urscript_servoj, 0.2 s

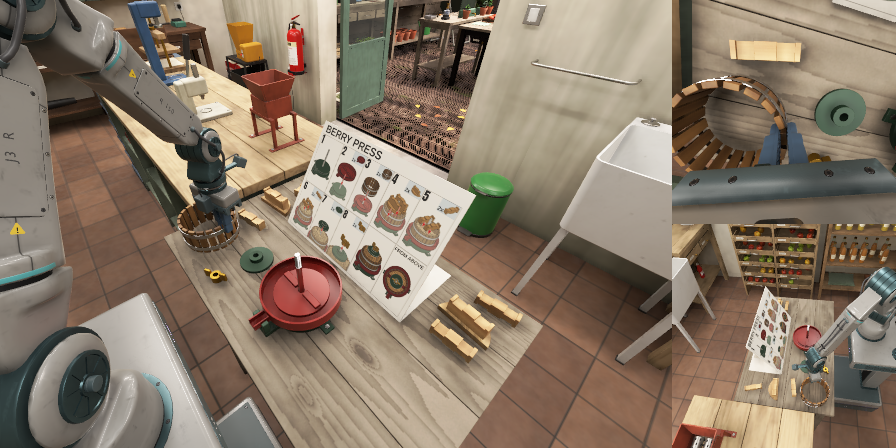R joints -57 32 -14 115 13 34 15, 378 324 71, 0 0 -100, 32 -95 0, 8. Torso joints 552. Base. Camera 222 -280 582, 49 56 -67, 76 -65 0
servoj([-0.9928, 0.5615, -0.2427, 2.0140, 0.2274, 0.5933, 0.2676])
rq_move(235)
set_torso([0.552])
set_base([0.000, 0.000, 0.0000])

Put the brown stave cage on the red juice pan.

servoj([-0.9752, 0.4744, -0.2505, 2.0190, 0.1849, 0.6694, 0.2233])
rq_move(255)
set_base([0.000, 0.000, 0.0001])
